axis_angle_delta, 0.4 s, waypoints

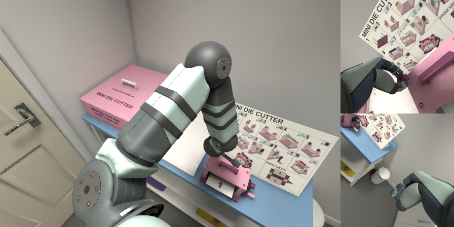R 393 -412 243, -1 0 -100, 94 35 -1, 0, tips 18 37 68, 15 38 104, 5 37 62, -9 34 56. L 469 244 144, 0 2 -100, -88 -47 -1, 20, tips 13 -21 104, 20 -53 106, 5 -54 105, -8 -36 47. Base. Head 54 46. Camera 102 64 754, 40 57 -72, 81 -58 0

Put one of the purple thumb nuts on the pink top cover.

right position: 0.0 0.0 0.0; rotation: -0.98 -0.18 0.10 0.1; thumb: 0.1 0.0 0.0; index: -0.1 0.1 0.0; middle: 0.0 0.0 0.0; ring: 0.0 0.0 0.0
left position: 0.0 0.0 -1.0; rotation: -0.78 -0.04 -0.62 0.8; gripper: 0.5; thumb: 0.1 -0.9 -0.2; index: -0.1 0.4 -0.1; middle: 0.0 0.4 -0.1; ring: 0.0 0.0 0.1
base: 0.0 0.0 0.0
head: -0.1 0.0
